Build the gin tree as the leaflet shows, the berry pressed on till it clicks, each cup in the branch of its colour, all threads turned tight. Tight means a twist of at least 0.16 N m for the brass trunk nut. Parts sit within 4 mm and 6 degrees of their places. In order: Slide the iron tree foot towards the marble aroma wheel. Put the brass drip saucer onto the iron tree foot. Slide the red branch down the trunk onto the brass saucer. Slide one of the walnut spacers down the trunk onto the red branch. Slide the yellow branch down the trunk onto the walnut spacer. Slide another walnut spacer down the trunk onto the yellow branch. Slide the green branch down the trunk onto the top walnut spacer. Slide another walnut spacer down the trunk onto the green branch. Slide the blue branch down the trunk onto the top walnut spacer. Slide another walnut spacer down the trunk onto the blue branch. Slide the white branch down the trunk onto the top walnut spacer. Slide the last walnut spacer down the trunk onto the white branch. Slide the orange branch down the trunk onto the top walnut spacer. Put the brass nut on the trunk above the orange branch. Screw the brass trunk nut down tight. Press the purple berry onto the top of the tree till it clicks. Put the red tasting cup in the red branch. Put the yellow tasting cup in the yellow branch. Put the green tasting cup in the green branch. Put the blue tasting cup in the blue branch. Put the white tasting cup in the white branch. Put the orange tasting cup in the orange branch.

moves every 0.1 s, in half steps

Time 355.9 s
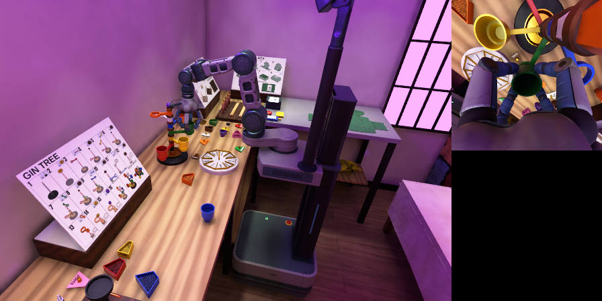C531 R459654570500600500506500600047t500467656i533500657m500533657r467500657e525565552

hold
R500502500
R500500500
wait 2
Rt500503499i495500498m500495498r505500498
Rt500501500i499500500m500499500r499500500
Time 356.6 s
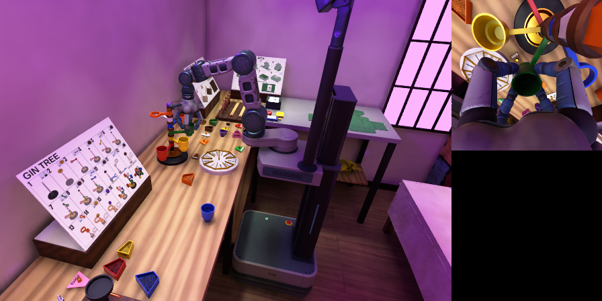C531 R459655570500600500506500600048t500466656i534500657m500533657r467500657e525565552

Rt500498500i502500500m500502500r498500500
Rt500496500i504500500m500504500r496500500
Rt500489500i510500500m500511500r489500500
Ri510500500m500511500
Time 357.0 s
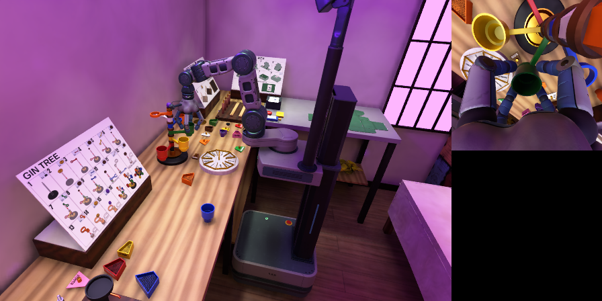C531 R459655570500600500506500600062t500459657i540500657m500540657r460500657e525565552

hold
hold
R500492500t500499500m500501500
R500476500t500500501i501500501
